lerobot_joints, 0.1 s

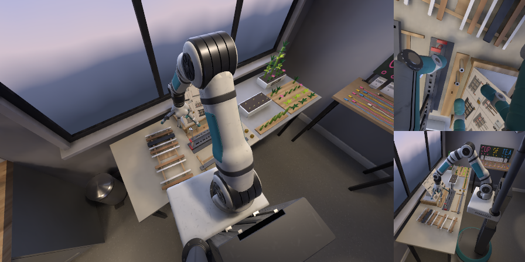R joints -2 31 111 -1 39 32, 557 17 286, -1 -1 -100, 87 -49 0, 70, tips 0 -43 146, 113 -36 129, 26 35 146, -25 35 147, -112 -36 130. Torso joints 861. Base. Camera 7 158 1015, 50 -22 -83, -41 -91 0
{"j1.pos": -2.1, "j2.pos": 31.0, "j3.pos": 110.5, "j4.pos": -0.5, "j5.pos": 38.9, "j6.pos": 31.9, "grip.pos": 44, "thumb_x.pos": 0.0, "thumb_y.pos": -43.0, "thumb_z.pos": 146.3, "index_x.pos": 112.7, "index_y.pos": -36.4, "index_z.pos": 128.6, "middle_x.pos": 25.6, "middle_y.pos": 35.1, "middle_z.pos": 146.4, "ring_x.pos": -25.1, "ring_y.pos": 34.6, "ring_z.pos": 146.6, "little_x.pos": -112.1, "little_y.pos": -36.5, "little_z.pos": 129.6, "t1.pos": 861.5, "forward.pos": 0.0, "left.pos": 0.0, "turn_left.pos": 0.0}

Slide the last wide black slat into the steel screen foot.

{"j1.pos": -6.9, "j2.pos": 34.4, "j3.pos": 107.1, "j4.pos": -0.1, "j5.pos": 38.9, "j6.pos": 43.9, "grip.pos": 44, "thumb_x.pos": 0.0, "thumb_y.pos": -43.2, "thumb_z.pos": 146.3, "index_x.pos": 112.6, "index_y.pos": -36.4, "index_z.pos": 129.8, "middle_x.pos": 25.2, "middle_y.pos": 34.2, "middle_z.pos": 145.9, "ring_x.pos": -25.2, "ring_y.pos": 35.0, "ring_z.pos": 146.7, "little_x.pos": -112.0, "little_y.pos": -36.7, "little_z.pos": 129.6, "t1.pos": 861.4, "forward.pos": -0.1, "left.pos": 0.0, "turn_left.pos": 0.0}
